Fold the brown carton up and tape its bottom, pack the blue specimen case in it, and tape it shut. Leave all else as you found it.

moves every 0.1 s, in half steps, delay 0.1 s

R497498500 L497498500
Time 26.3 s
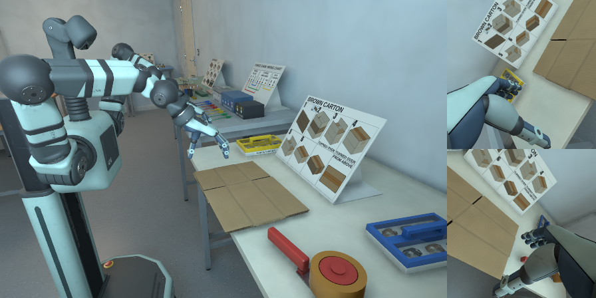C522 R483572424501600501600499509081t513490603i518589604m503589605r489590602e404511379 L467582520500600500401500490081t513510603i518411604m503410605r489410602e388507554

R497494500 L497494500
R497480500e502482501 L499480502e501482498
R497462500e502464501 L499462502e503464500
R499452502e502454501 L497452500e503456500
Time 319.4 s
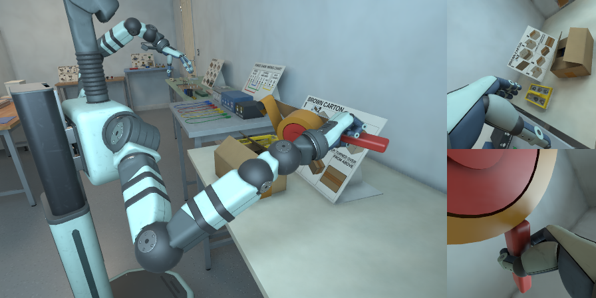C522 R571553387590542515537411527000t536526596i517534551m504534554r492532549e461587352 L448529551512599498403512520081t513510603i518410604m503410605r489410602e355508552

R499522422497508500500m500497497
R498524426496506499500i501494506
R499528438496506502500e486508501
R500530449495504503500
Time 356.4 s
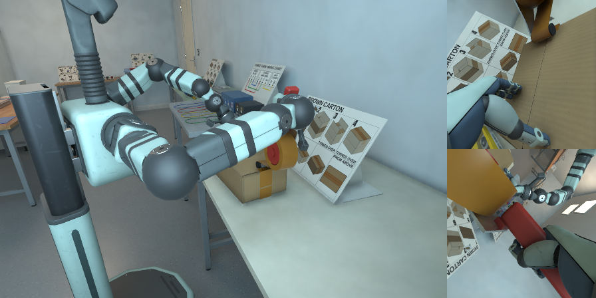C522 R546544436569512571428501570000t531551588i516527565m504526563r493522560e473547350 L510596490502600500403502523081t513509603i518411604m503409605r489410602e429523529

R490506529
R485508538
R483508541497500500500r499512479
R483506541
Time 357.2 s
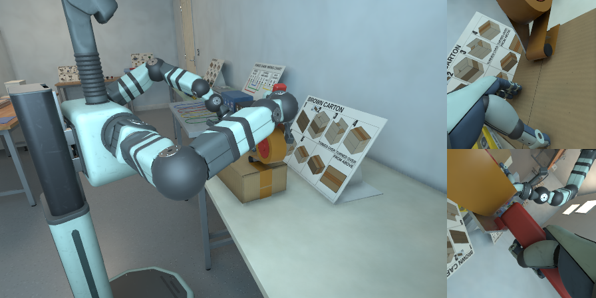C522 R541544449570512571429501570000t530551588i516527565m504526563r493522560e476548351 L510596490503600500403502523081t513509603i518411604m503410605r489410602e429523529

R489506528r500512479 Lm500499500
R493506517 Lt501497500
hold
hold
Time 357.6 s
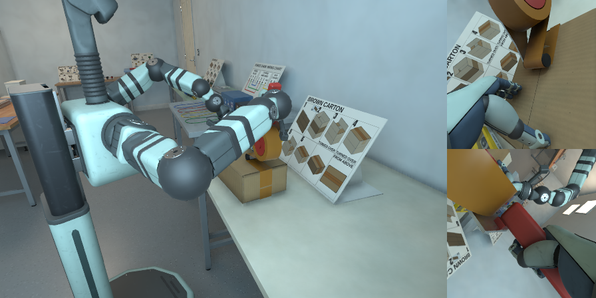C522 R539544453570512571429501570000t531551588i516527565m505526563r493522560e478549353 L510596490502600500403502523081t514509602i518411604m503410605r489410602e429523529

hold
Lt500497501
Rt498511494
Lm499500501
Ri502510480
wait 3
Ri501510480r499512480 Lm500500502
hold
hold
L487506502t500497500
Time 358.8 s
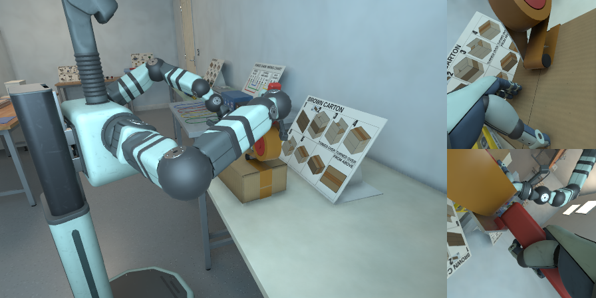C522 R539544453570512571429501570000t531550588i516527565m505526563r493522560e478549353 L510596490503600500403503523081t513509603i518411604m503410605r489410602e429523529

R499506504 L476486503
R496506505 L463470499497504500500
R489506506 L449458498495508490500t499503501m500502500
R486504509497502497500t498512493 L442470497493512481500t499504501m500501499
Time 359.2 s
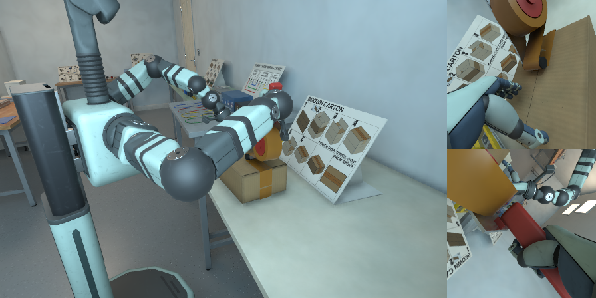C522 R539544453569512571428500570000t531550588i516527565m505526563r493522560e478549353 L505592489503600499403503525081t513506603i518411604m503410607r489410602e425520531

R487506512 L444492494488516474500t499504500
R487506518 L448506492487518470500t500501500
R485506526 L448510492487520470500i500499500
R481506534t497512492 L448510492487520470500
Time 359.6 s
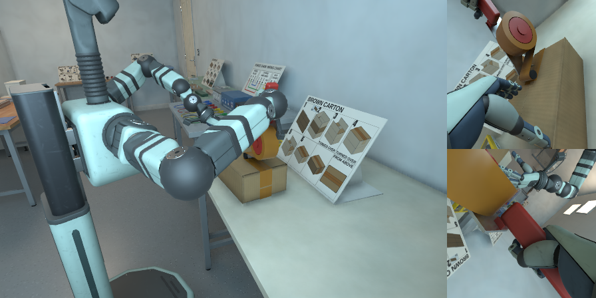C522 R537544456570512570429501570000t531550588i516527565m505526563r493522560e478549353 L494590488522597490410524535081t513510603i518411604m503411606r489410602e415520545

R480504538 L448510492485520468500e456568568
R478504540 L456514496487516472500
R477506541 L466518496490512478500
R478504540 L480524496493508486500
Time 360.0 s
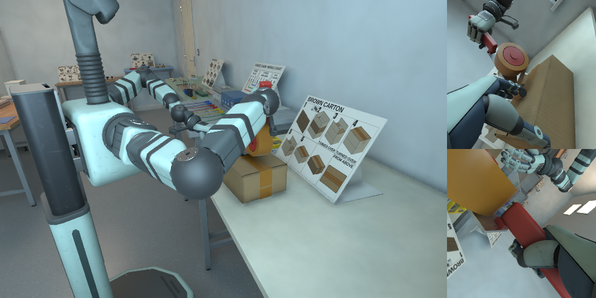C522 R534544464570512570429501571000t531551588i516527565m505526563r493522560e482551355 L485593486540589477422546543081t513510603i518412604m503411606r489410602e405532558

R478504540 L493530496
R478504540 L503532497498502499500
R478504540 L504534498
R477504541 L503530500
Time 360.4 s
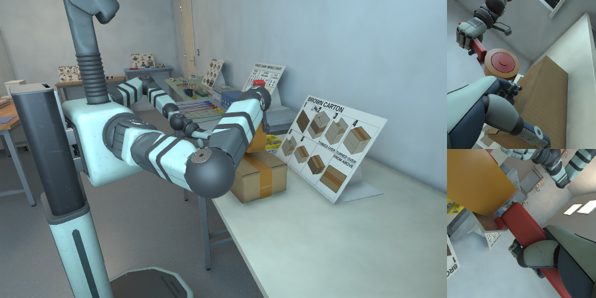C522 R530544472570512570429501571000t531551588i516527565m505526563r493522560e487553360 L484600485543587474425550544081t513510603i518412604m503411606r489410602e405541561

R476504540e523504525 L500522500
R476504540e523502525 L498512499
R476504540t498511493e525502530 L497506500
R477502541496500499500
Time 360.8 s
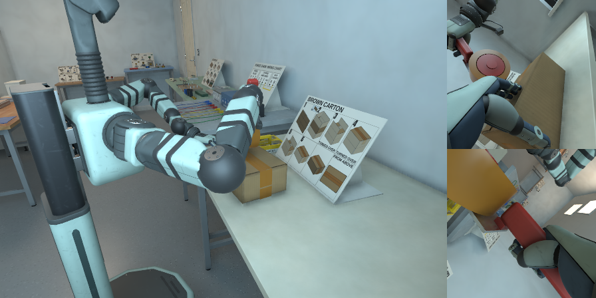C522 R526544480570512570429501571000t531551588i516527565m505526563r493522560e493554365 L485603485543586474426550544081t513510603i518411604m503410605r489410602e406545561

R477498544493500499500
R473484551488500495500e538486557
R467464562481500491500i501510480e548468582 Lm501502500
R463452572474500487500e551450609
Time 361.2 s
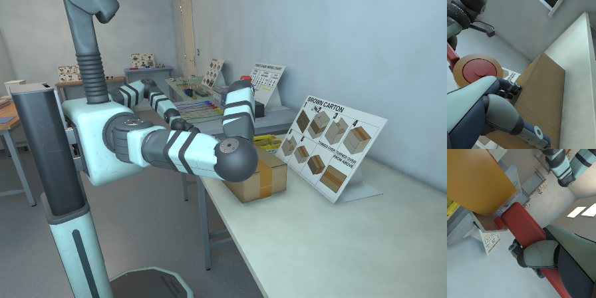C522 R522543491570514570429506570000t531551587i516527565m505526563r493523561e499554374 L485603485544586474426551544081t513510603i518411604m503409605r489410602e406545561

R458452578469500486500e540430624
R457466579467500487500e523422625
R457482582465502485500t498511494e507420629
R459496583464502484500e491424628
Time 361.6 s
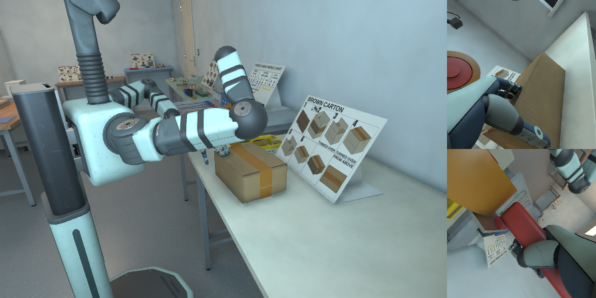C522 R514535508572522566431528566000t531551587i516527565m505526564r493523561e507540399 L485603485544586474426551544081t513510603i518411604m504409605r489410602e406546561

R456502584464500484500e474422624 Lm500503501
R457508582464500484500e455414612
R460516579464502484500e438414603
R462528573464502484500e428426599 Lm499503501
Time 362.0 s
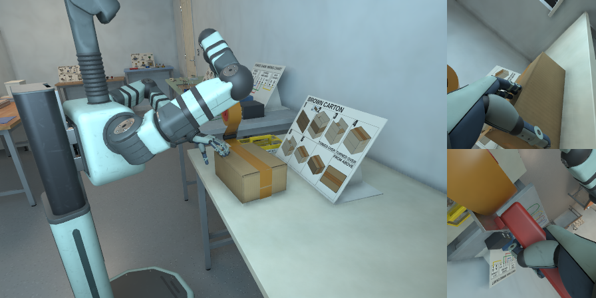C522 R506537526575529559436552556000t531550588i516527565m505526564r493523561e502523424 L485603485544586474426551544081t513510603i518411604m504410605r489410602e406545561

R463540572464500484500e417438597 Li500501500
R466546569464500484500e404448600
R467548567462500483500e392462605
R471550560465500485500e394482599
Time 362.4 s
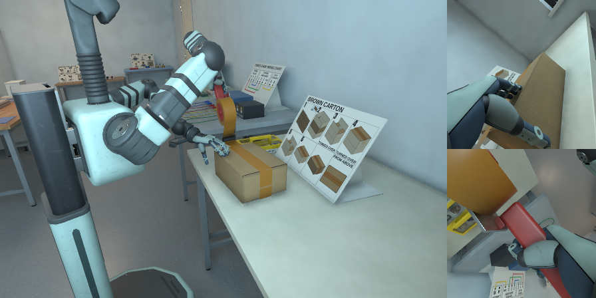C522 R498546542579535550443572539000t531550588i516527565m505526564r493523561e485509445 L485603485544586474426551544081t513510603i518412604m503410605r489410602e406545561

R476554548471500488500e411506586 Lm500503501
R484552531477500490500 Li500499500
R488544516483500493500t497512493 Lm500504501
R495528506488500495500m499512482
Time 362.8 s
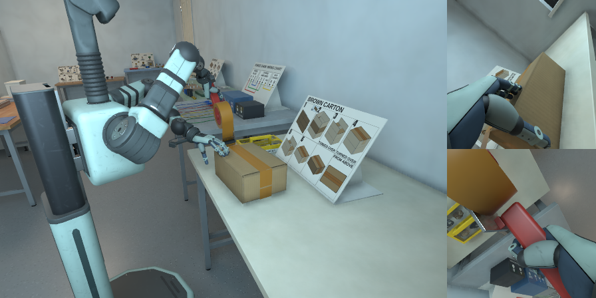C522 R494558552582537544450583524000t531550588i516527565m505526564r493523561e467509462 L484603485544586474426551544081t513510603i518411604m503409605r489410602e406545561

hold
R498500496496500499500r499512480 Li499500500
hold
Rt497512492
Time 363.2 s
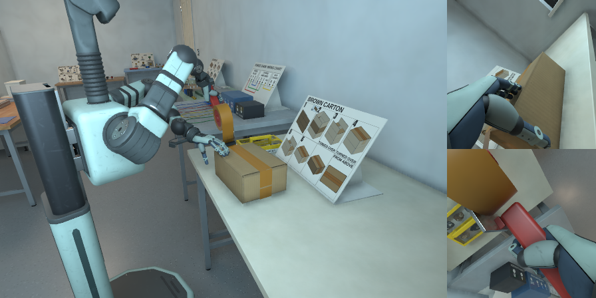C522 R493560553583537543451585522000t531550588i516527565m504526564r493523561e464511466 L485603485544586474426551544081t513510603i518410604m503410605r489410602e406545561

R499498492494500500500 L500506497i500501500m500505500
R502498489 L500510497
R503498484 L498514499
R506496478i501510479 L498518499
